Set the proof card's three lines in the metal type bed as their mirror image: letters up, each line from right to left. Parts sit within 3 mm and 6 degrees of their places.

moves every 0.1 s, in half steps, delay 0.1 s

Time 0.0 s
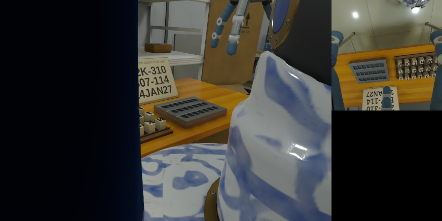C521 R543505369500600500400500498142t500418647i571541647m429541647e534410295

hold
R489502496t500506500i495497500m505497500
R472504490497502501500t500512500i490494500m510494500
R444510478497506503500t500511500i490494500m510494500
R418516468494508504500t500509499i491495499m509495499
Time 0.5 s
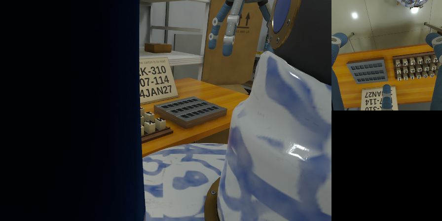C521 R537507367499600499400499500126t500429647i562535647m438535647e533410294

R401518462494510506500t500506500i491495500m509495500
R395518460493510508500t500505500i490495500m510495500
R394518459493510508500t500506500i490494500m510494500
R394520459493510508500t500507500i490494500m510494500
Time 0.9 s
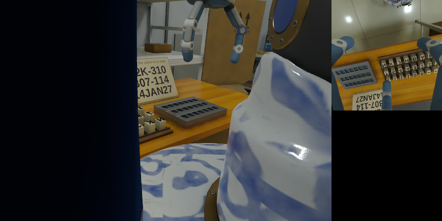C521 R516510359495600495400495507104t500436647i550529647m450529647e531410291

R394520459493510508500t500508500i490494500m510494500
R394520459491510507500t500508500i490494500m510494500
R394518459491510507500t500508500i490494500m510494500
R393518461493510508500t500508500i490494500m510494500
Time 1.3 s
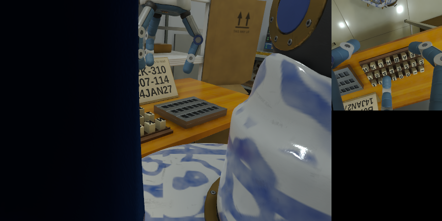C521 R494515350490599490401492515079t500446647i539522647m461522647e528410293

R394520459493510508500t500508500i489494500m511494500
R394520459492510510500t500511500i489494500m511494500
R394520459492510510500t500512500i495497500m505497500
R393518461493510508500t500512500i496498500m504498500
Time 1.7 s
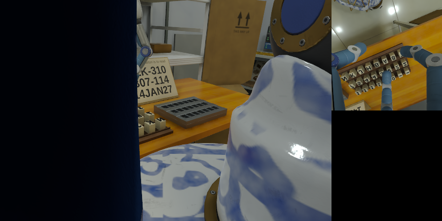C521 R472519342485598486403488523053t500459647i527516647m473516647e524411299

R393518461493510508500t500512500i498499500m502499500
R393520461493510508500t500504499i492495498m508495498
R394520459495510509500t500512496i481489492m519489492
R392520459495510509500t500502499i498499499m502499499
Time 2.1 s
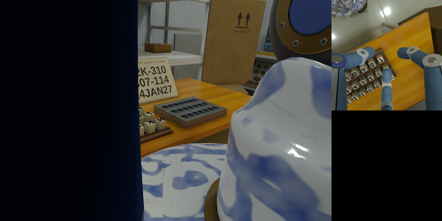C521 R452522335480597483405486529040t500468646i522513646m478513646e519414305

R392520459493510508500t500501501i506504502m494504502
R393520461492510510500
R393520461492510510500i506503502m494503502
R393518461493510508500
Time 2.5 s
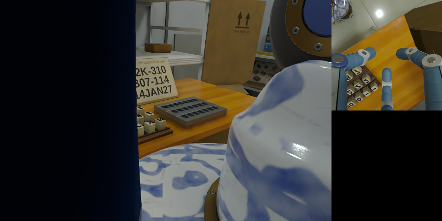C521 R427527325474594479409483537041t500471646i524514646m476514646e505421313

R395518462493510508500
R400518464495510509500
R419516471495508507500
R442510479498506506500
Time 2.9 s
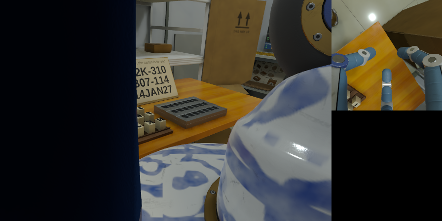C521 R409530318469592477412481543041t500471647i525514647m475514647e495426316

R467506490499504504500
hold
hold
hold
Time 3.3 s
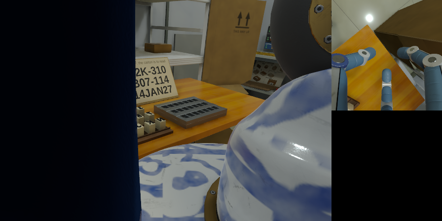C521 R403532316467592477413480545041t500471647i525514647m475514647e490429316

hold
B502498500
B509492500
B518484500
B527477500
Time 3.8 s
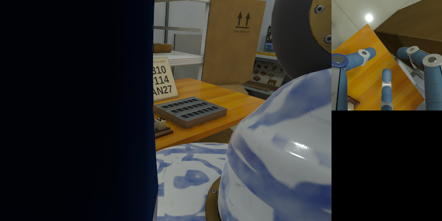C521 R405532318467592477413480545041t500471647i525514647m475514647e493429319

B533471500
B539465500
B544461500
B546459499
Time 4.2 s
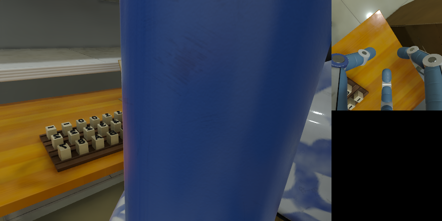C521 R415532331467592477413480545041t500471647i525514647m475514647e502429331

B546459499
B545461500
B542464500
B537468500
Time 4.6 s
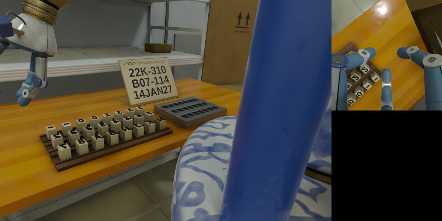C521 R432531351467592477413480545041t500471647i525514647m475514647e519429350

B530473500
B522480500
B514488500
hold
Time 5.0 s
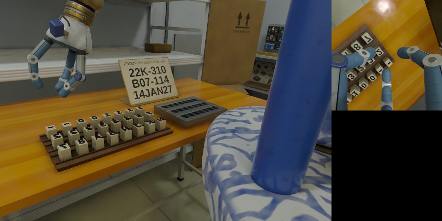C521 R443531364467591477413480545041t500471647i525514647m475514647e530429364

hold
hold
hold
hold
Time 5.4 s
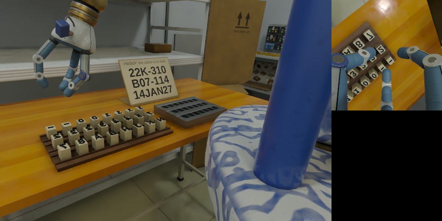C521 R444532365467592477413480545041t500471647i525514647m475514647e531429365

hold
R493514502
R485534505
R473560509
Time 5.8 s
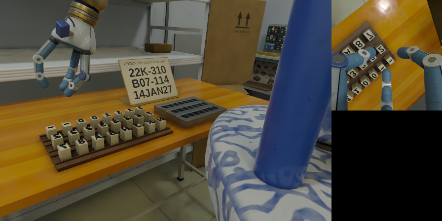C521 R443532366467592477413480545041t500471647i525514647m475514647e530430365

R465580513
R465590513
R473586509499502502500
R483566505
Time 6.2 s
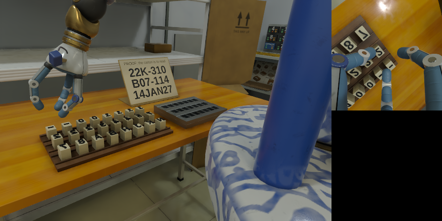C521 R437548368467592477413481545041t500471647i525514647m475514647e521441370

R493542502
R499520502
hold
hold
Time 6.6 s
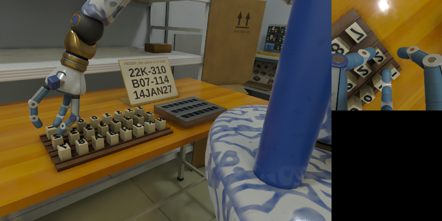C521 R435558369466591477414480546041t500471647i525514647m475514647e517448373

hold
R497514497
R496526494
R495528496
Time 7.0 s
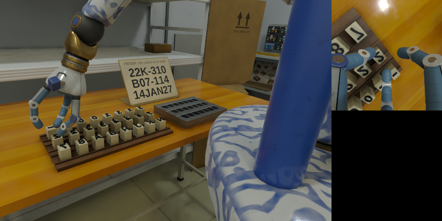C521 R435560368466591477414480546041t500471647i525514647m475514647e515450373

R496522499t500503500i497499500m503499500
R498514499t500505500i496498500m504498500
R500508500t500505500i496497500m504498500
Rt500505500i496497500m504497500
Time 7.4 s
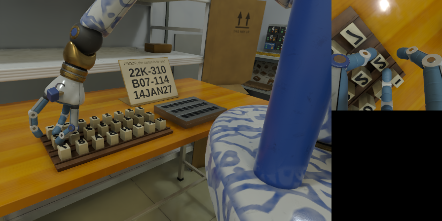C521 R434564368466591477414480546037t500473647i523513647m477513647e514452374

R500498500t500503499i496498498m504497498
R500482500t500505498i493496497m508495497
R503462503
R521442518t500506498i495497498m507495497
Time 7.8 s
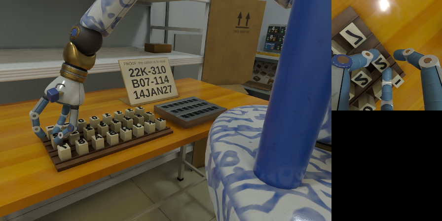C521 R434563368466591477414480546029t500477646i518510645m480512646e514451373

R539436538t500506498
R562454559m504493498
R576480572
R581496581
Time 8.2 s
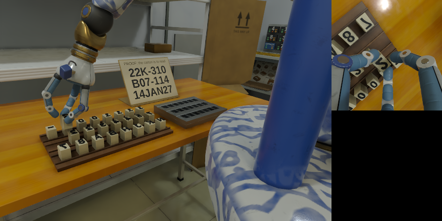C521 R441552375466591477414479546024t500477646i513507643m482513646e523443376

R581498581
R583500581
R583500581
R584500579
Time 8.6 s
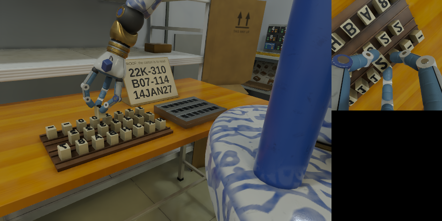C521 R459551392466591477414479546024t500477646i513507643m481513646e536440384

R582500579
R581500581
R581500581m505492497
R581500581
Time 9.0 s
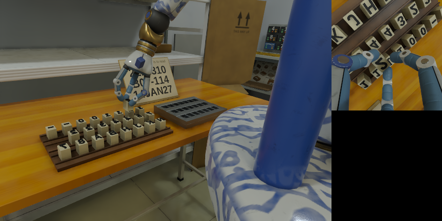C521 R476551408466591477414479546024t500477646i513507643m481513646e549440391

R582500579
R583500581
R583500581
R581500581
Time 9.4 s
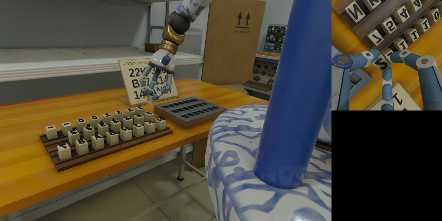C521 R493551425466591477414480546024t500477646i513507643m481512646e560443396

R582500579
R582500579
R582500579
R581500581
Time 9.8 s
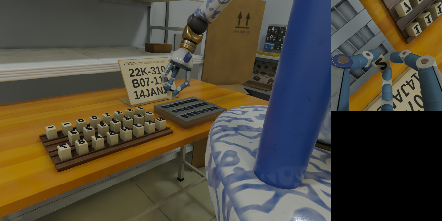C521 R513551443466591477414480546024t500477646i513507643m481512646e570449402

R580500580
R574502572
R565506562
R544506542m504492497
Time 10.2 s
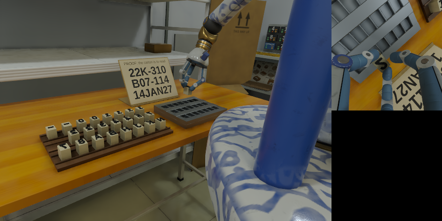C521 R527552457466591476414480546024t500477646i513507643m481512646e575456406

R525506524
R511506510
R504504506
hold
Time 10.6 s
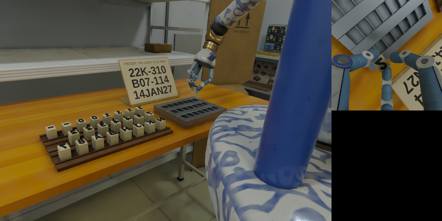C521 R534553464466591476414480546024t500477646i513507643m480511646e577461408

hold
hold
R503518499502496501500
R505536498502492501500
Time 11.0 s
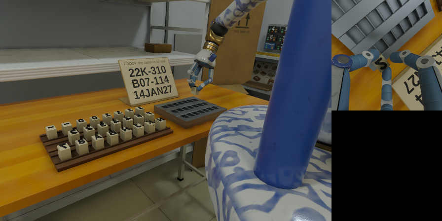C521 R534554464466591477413480545024t500477646i513507643m480511646e577462409

R505540498
R501530498
R501522498
R500516500
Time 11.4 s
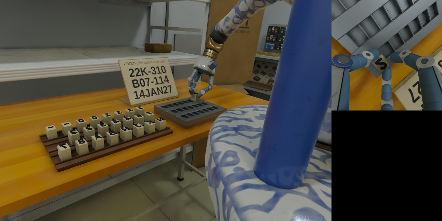C521 R535561463467591476412479543024t500477646i513507643m480511646e577465410

hold
R500502500
hold
hold
Rt500503499m503496498
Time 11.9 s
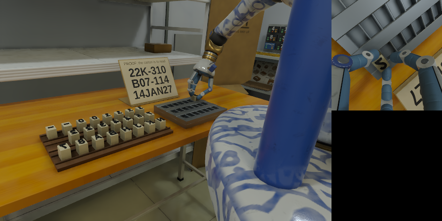C521 R535562464467591476412479543026t500476646i513507643m479512647e577467410

Rt500499500m500499500
Ri501501500m499500500
Rt500498500i502501500m499501500
Rt500498500i503502500m498501500
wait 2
Ri504502502
R500490500i505503503
R500474500i506503503
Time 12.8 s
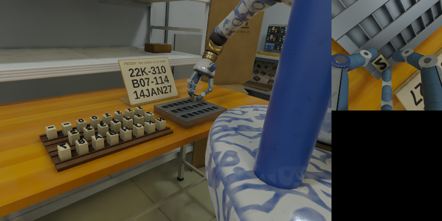C521 R535562464467591476412479543032t500474646i517510644m477513647e577467410

R486460484t500497500i506504502m497501500
R459458460i505503501
R436470436
R423486425m499501500
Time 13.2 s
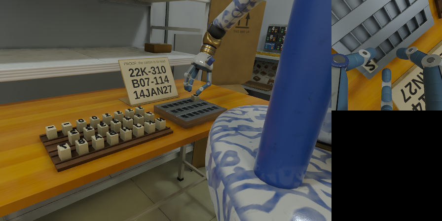C521 R530555458467591477412479543040t500471646i524514647m475514647e576460408

R420496422
R420498420
R420498420
R420498420
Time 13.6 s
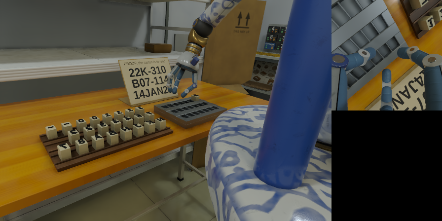C521 R513554442467592477412479543042t500471646i525514647m475514647e570450403

R420498422498502499500
R420500420
R420500420
R420500420
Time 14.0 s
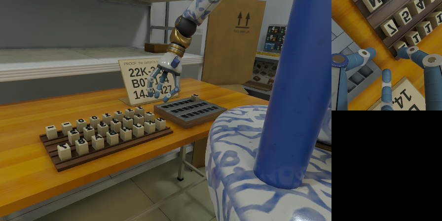C521 R494554424467592476412480544042t500471646i525514647m475514647e559444397

R420498420499502502500
R420498420
R420498420
R420500422500502500500
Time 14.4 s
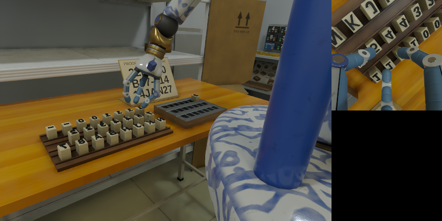C521 R479554409467591477413480545042t500471646i525514647m475514647e552442393

R420500420
R420500420
R424502423
R427508427
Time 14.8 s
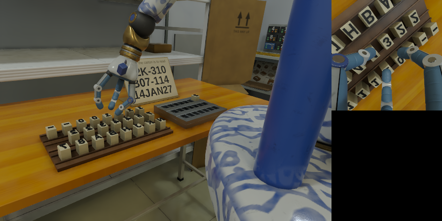C521 R462554393467591477413480545042t500471646i525514647m475514647e539441387

R441514440
R462518463
R483516483
R494508494
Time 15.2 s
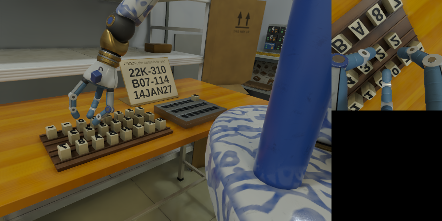C521 R452557382467591477413480545042t500471646i525514647m475514647e529443382

hold
R500498500500502500500
hold
R502500501
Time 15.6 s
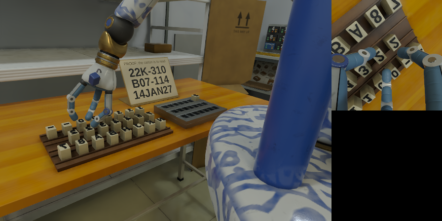C521 R451558382467591477414480546042t500471646i525514647m475514647e528444382

R500508500
R496522494
R494528494
R496526494
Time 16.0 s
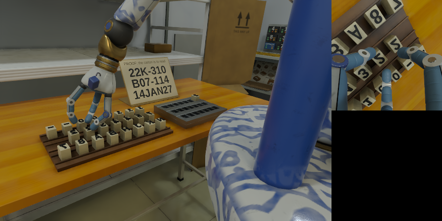C521 R450562381467591477414480546042t500471646i525514647m475514647e526446382

R499516497t500505500i495497500m505497500
R499510497
R500506500t500505500i495497500m505497500
Rt500501500i498499499m502499499
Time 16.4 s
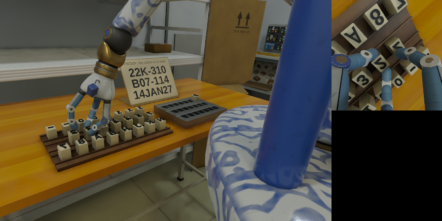C521 R450564381467591477414480546032t500476647i520512647m479512647e525448383

R500490500t500504498i494497497m506497497
R501474498t500506498i492496497m508495497
R510452508t500505498i495497498m505496498
R527436527t500502499i500499500m501496499
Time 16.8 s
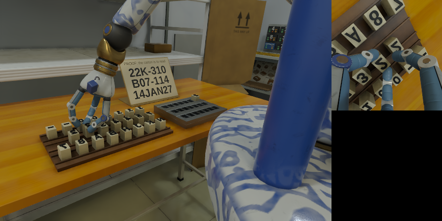C521 R450561381467591477414480546026t500477646i515509644m482513646e526447382

R548442549i502501501
R567468567
R576490577t500503499m503496499
R580498580500498500500m503497499
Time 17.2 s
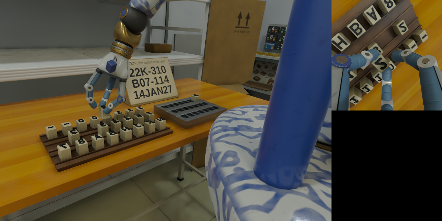C521 R463552394466591477414480546027t500476646i516509645m480512646e539439385

R580500580
R580500580
R580500580
R579500582
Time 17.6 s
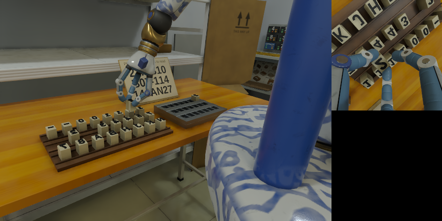C521 R480552410466591477413479545027t500476646i516509645m480512646e551440392

R579500582500498500500e543510522
R580500580
R580500578
R580500580
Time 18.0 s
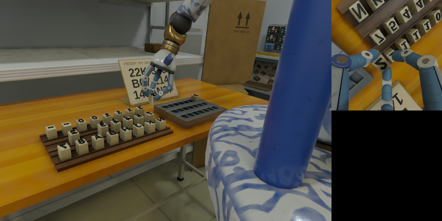C521 R497552427466591476413479545027t500476646i516509645m480512646e561443397

R580500580
R580500580501498498500m502496499
R580500580
R580500580
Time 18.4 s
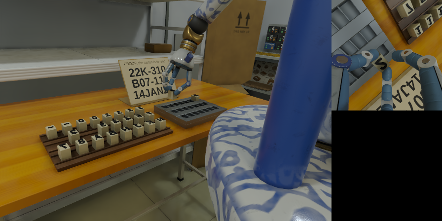C521 R511551441467591476412480544027t500476646i516509645m480512646e567446400

R575502574
R565504566
R550506550
R531506531
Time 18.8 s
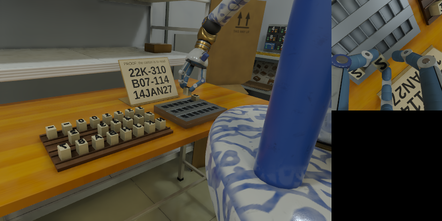C521 R526552456467591476412480544028t500476646i516509645m480512647e573454405

R517506517
hold
R501504503
hold
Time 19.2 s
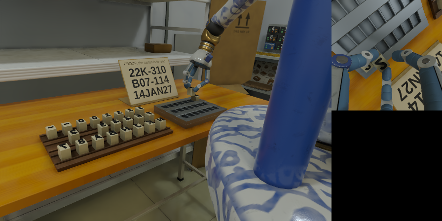C521 R530553459467591476412480544028t500476646i516509645m480512647e575458407

R500500500
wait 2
R500518500
R500536500
R500538500
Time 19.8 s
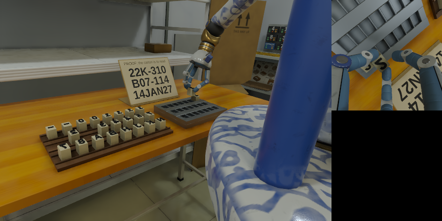C521 R530555459467591476412480544028t500476646i516509645m480512647e575458407

R500530500
R500522500
R500516500
R500508500
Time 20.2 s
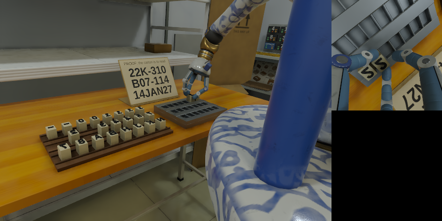C521 R530562459467591476412480544028t500476646i516509645m480512647e574463409

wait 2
Rt500502500m502497499
Rt500501500m501499500
Rt500499500m499500500
Ri501501500m499501500
Rt500498500i502501500m498501500
hold
